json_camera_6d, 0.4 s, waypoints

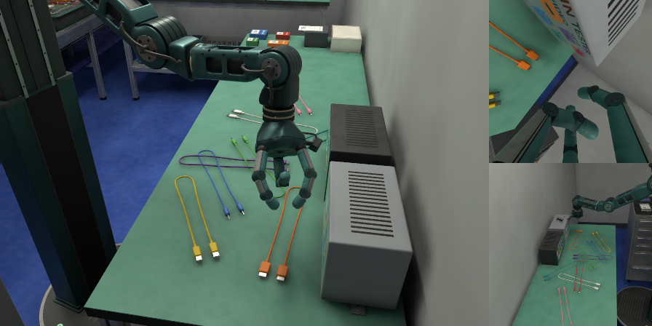R 72 69 730, 5 96 -27, 4 -27 -96, 33, tips 0 29 106, 19 11 152, -19 11 152. Base. Camera 1488, -1 -83 -56
{"arm": {"position": [0.072, 0.069, 0.730], "rotation": [0.998, -0.043, 0.051, 0.038, -0.269, -0.962], "gripper": 0.033, "thumb": [0.000, 0.029, 0.106], "index": [0.019, 0.011, 0.152], "middle": [-0.019, 0.011, 0.152]}, "base": [0.000, 0.000, 0.000]}

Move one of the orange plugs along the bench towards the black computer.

{"arm": {"position": [0.073, 0.152, 0.786], "rotation": [0.998, -0.044, 0.051, 0.038, -0.269, -0.962], "gripper": 0.032, "thumb": [0.000, 0.029, 0.106], "index": [0.020, 0.011, 0.153], "middle": [-0.020, 0.011, 0.153]}, "base": [0.000, 0.000, 0.000]}
